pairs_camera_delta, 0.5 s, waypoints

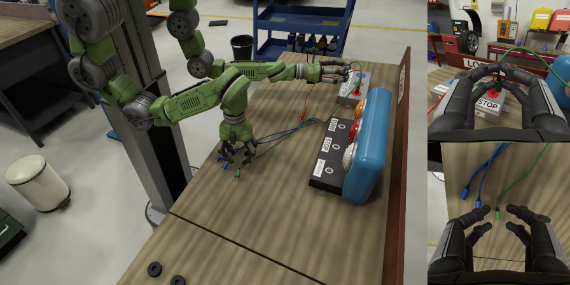R 78 44 795, 14 72 68, 96 7 -27, 26, tips 18 -21 147, 18 21 146, -18 21 146, -18 -21 146. L 491 -263 946, 97 6 -22, -21 64 -74, 0, tips 18 8 143, 18 -5 142, -18 -11 144, -18 11 144. Base. Camera 1513, -11 -72 -69

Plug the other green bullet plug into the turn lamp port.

R: position x=+0 y=+4 z=+8 rotation rx=+0.0 ry=-1.9 rz=+0.5 grip=-1 index index_x=+0 index_y=+0 index_z=+1 middle middle_x=+0 middle_y=+0 middle_z=+1 ring ring_x=+0 ring_y=+0 ring_z=+0 | L: position x=+79 y=-31 z=+55 rotation rx=+5.4 ry=+6.1 rz=+6.2 thumb thumb_x=+0 thumb_y=-24 thumb_z=-15 index index_x=+0 index_y=+32 index_z=-23 middle middle_x=+0 middle_y=+38 middle_z=-26 ring ring_x=+0 ring_y=-38 ring_z=-26 | base forward=+0 left=+0 turn_left=+0.0
